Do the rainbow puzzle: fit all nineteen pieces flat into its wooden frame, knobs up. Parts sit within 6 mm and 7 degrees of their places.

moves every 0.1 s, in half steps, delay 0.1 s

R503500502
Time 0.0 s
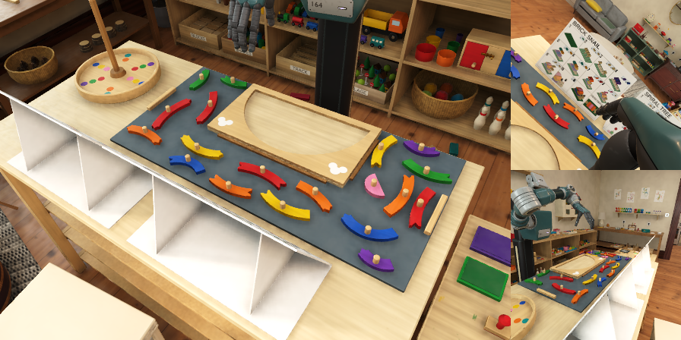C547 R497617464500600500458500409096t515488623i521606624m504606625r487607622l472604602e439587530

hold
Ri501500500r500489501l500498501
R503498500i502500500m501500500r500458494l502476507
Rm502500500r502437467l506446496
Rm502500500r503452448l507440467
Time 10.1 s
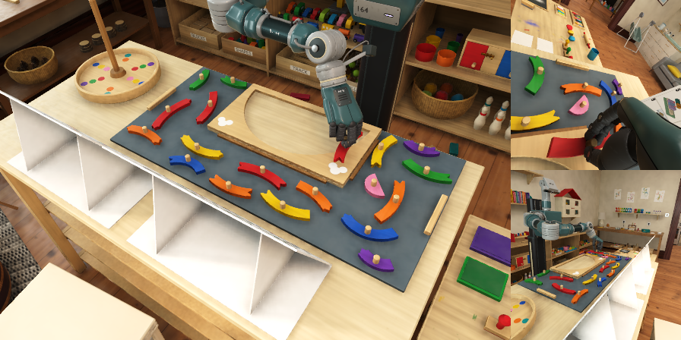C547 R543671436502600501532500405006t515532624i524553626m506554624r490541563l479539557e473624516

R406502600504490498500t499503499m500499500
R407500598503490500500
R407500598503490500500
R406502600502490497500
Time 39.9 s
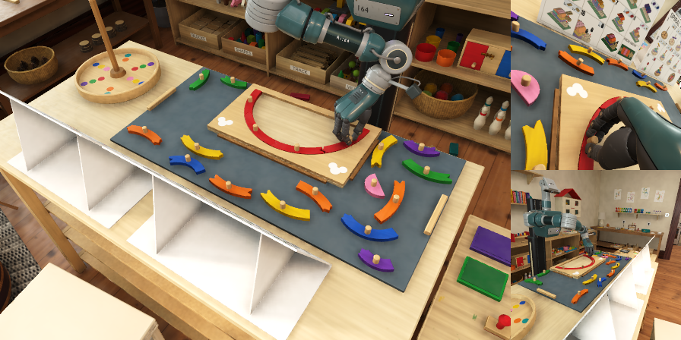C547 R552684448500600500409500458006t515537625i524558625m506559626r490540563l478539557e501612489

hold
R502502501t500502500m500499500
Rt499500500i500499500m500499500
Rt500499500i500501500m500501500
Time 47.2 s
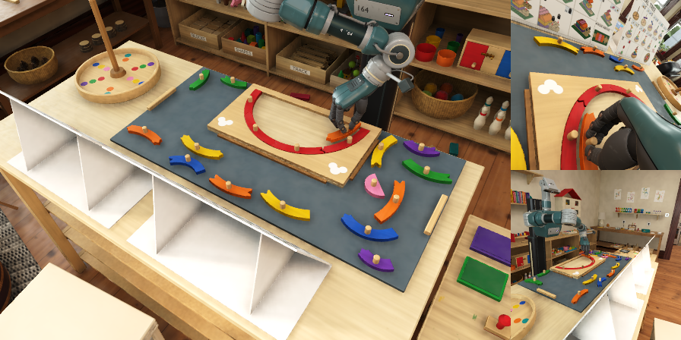C547 R549681455498600499402498480006t515535624i523556626m507556625r490540563l478539557e503606488

R502514501e501516498
R504506501e497512500
R506502499500498500500e497516500
R504500501500496500500e500512500
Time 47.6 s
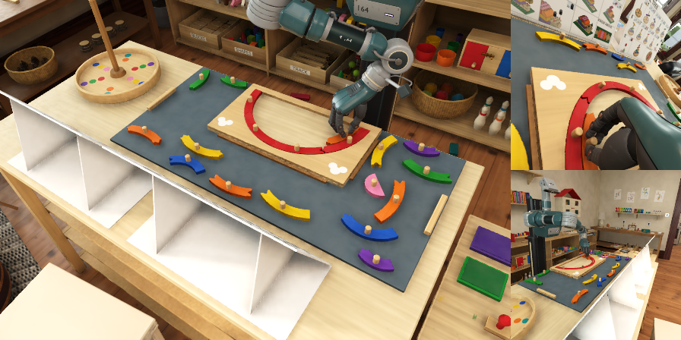C547 R550684455498600499402498480006t515535624i523556626m507556625r490540563l478539557e503611488

Re500504500
R502502501
hold
hold
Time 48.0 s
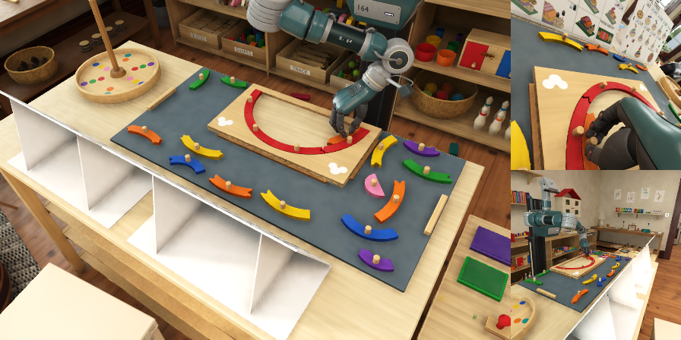C547 R550684455498600499402498478006t514535624i523556626m507556625r490540563l478539557e502612488

Rt501502500
Rt500501500i500499500m500499500
R502504501t500499500i500501500m500501500
R502502501t500498500i500502500m500502500
R502496501t500497500i500503500m500503500
R503486500t500496500i500503500m500503500
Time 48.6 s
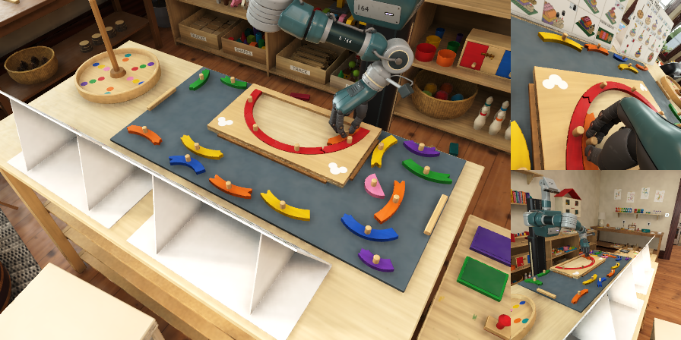C547 R550684455498600499402498478009t514534624i524558626m507557625r490540563l478539557e502612488

R503470500t500494500i500507500m500507500r500500501l500500501e502470501
R500458500t500497500r500500502l500500502e502446504
R489462494500496500500i500504500r500500502e492448511
R472472487500488500500t501500500r500500502
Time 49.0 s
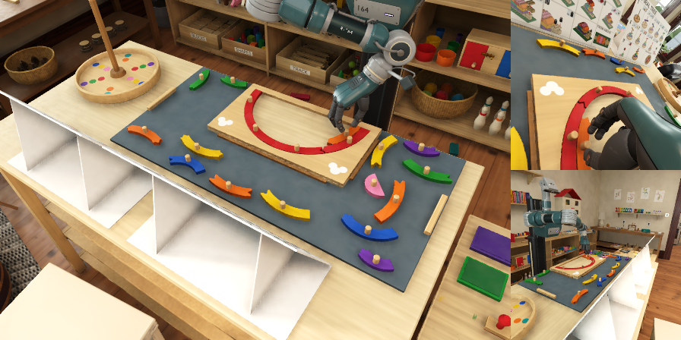C547 R549677455498600499403498477021t514529624i524565626m507564625r490540564l478539558e502603489

R441484472500478500500l501500501
R415490457500468500500r500500501
R399494448500460500500e420494565
R392496445500458500500
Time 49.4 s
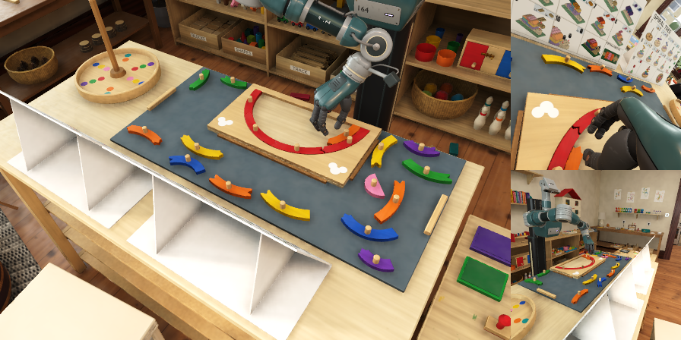C547 R532674446499600499410499456021t515529624i524565626m507565625r490540566l479539559e489599499

R388500442500458500500
R390498441500456500500
R390500443500456500500e453502560
R390500443498456499500e462506551
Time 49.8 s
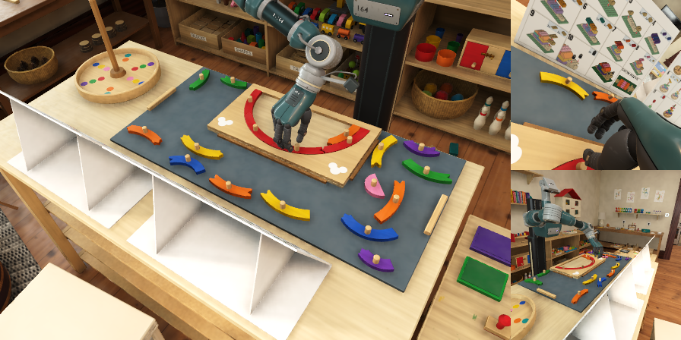C547 R508675433500600501429501430021t515529624i524565626m507565625r490540566l479539559e476600513

R390498441497456500500e469516542
R390500443499458502500e479520529
R396504445500460500500e489524512
R407508451498464499500e496528499
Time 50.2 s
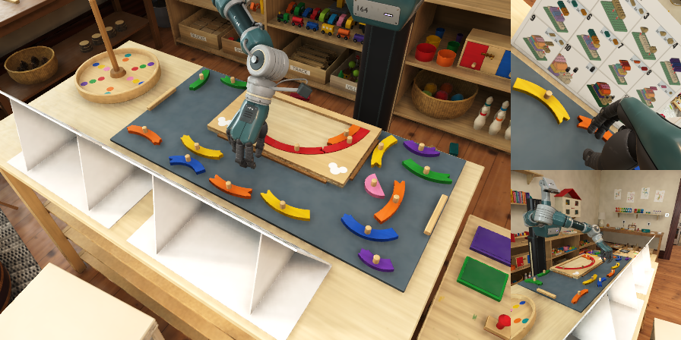C547 R485675420500600501454501411021t515529624i524565626m507565625r490540566l479539559e472603519

R433524463497474500500
R459536477499484502500
R486526489500492500500
hold
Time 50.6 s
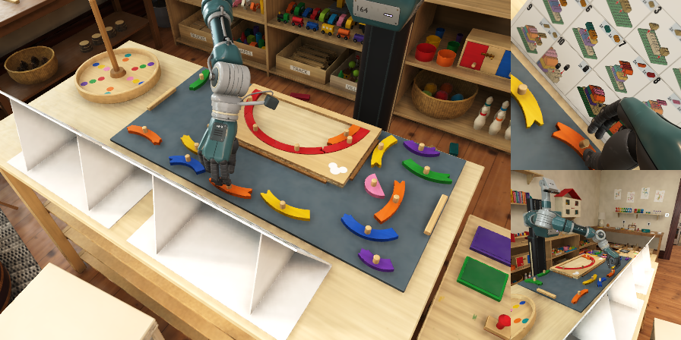C547 R474680415500600501467501406021t515529624i524565626m507565625r490540566l479539559e472609518

R504500501
hold
R502500501
hold
R503504500
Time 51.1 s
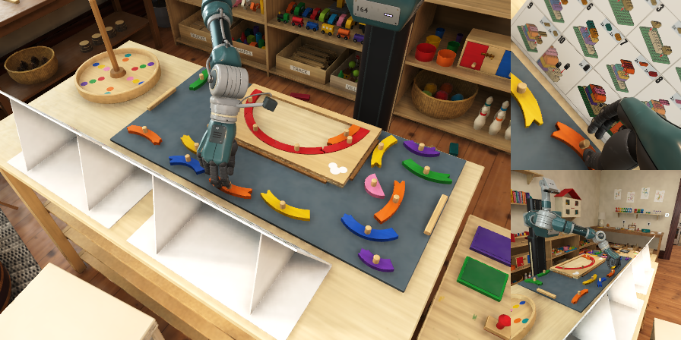C547 R474681415501600501467501405021t515529624i524565626m507565625r490540566l479539559e472609518

R504514501
R504522501
R502524501
R502520501t500504500i500494500m500495500
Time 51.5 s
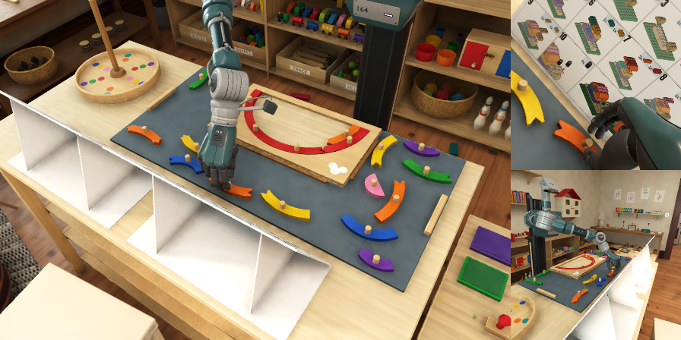C547 R474684414501600501467501406021t515529624i524565626m507565625r490540566l479539559e472612517

R504512501
Rt500504500i500494500m500495500
Rt500504500i500498499m500495500
Rm500495500
